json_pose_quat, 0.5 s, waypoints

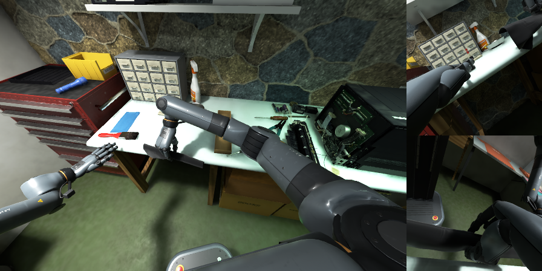R 519 51 851, -4 -7 -100, -74 67 -2, 13, tips 14 24 124, 25 64 126, 6 44 64, -13 42 57. L 569 363 777, 32 -38 -87, -76 44 -48, 28, tips 58 -103 74, 33 -142 98, 6 -153 102, -22 -144 96. Base. Head -11 46. Camera 130 -16 1355, 68 -14 -72, -20 -98 0
{"right": {"position": [0.519, 0.051, 0.851], "rotation": [0.034, 0.405, -0.913, 0.024], "gripper": 0.013, "thumb": [0.014, 0.024, 0.124], "index": [0.025, 0.064, 0.126], "middle": [0.006, 0.044, 0.064], "ring": [-0.013, 0.042, 0.057]}, "left": {"position": [0.569, 0.363, 0.777], "rotation": [0.052, -0.465, 0.847, -0.253], "gripper": 0.028, "thumb": [0.058, -0.103, 0.074], "index": [0.033, -0.142, 0.098], "middle": [0.006, -0.153, 0.102], "ring": [-0.022, -0.144, 0.096]}, "base": [0.000, 0.000, 0.000], "head": [-0.199, 0.798]}

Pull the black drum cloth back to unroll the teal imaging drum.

{"right": {"position": [0.565, 0.034, 0.857], "rotation": [0.032, 0.401, -0.915, 0.025], "gripper": 0.000, "thumb": [0.018, 0.046, 0.119], "index": [0.023, 0.043, 0.119], "ring": [-0.013, 0.042, 0.058]}, "left": {"index": [0.033, -0.144, 0.095], "middle": [0.006, -0.153, 0.101], "ring": [-0.022, -0.145, 0.096]}, "base": [0.000, 0.000, -0.001], "head": [-0.193, 0.797]}
